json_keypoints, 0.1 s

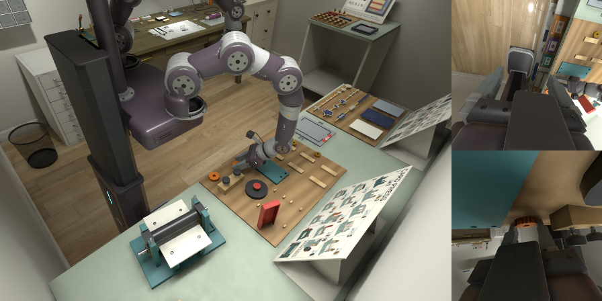R 240 -275 868, -36 62 -70, -86 -51 -1, 42. L 412 -42 1148, 0 0 -100, 0 -100 0, 94. Base. Camera -368 -769 1679, 53 49 -69, 71 -70 5
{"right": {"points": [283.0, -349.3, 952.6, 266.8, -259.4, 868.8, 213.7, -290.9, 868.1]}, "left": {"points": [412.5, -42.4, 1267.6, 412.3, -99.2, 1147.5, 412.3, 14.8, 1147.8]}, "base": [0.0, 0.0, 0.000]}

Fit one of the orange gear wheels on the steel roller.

{"right": {"points": [280.6, -349.2, 984.4, 260.5, -262.4, 899.9, 215.7, -288.2, 899.9]}, "base": [0.1, 0.0, 0.000]}
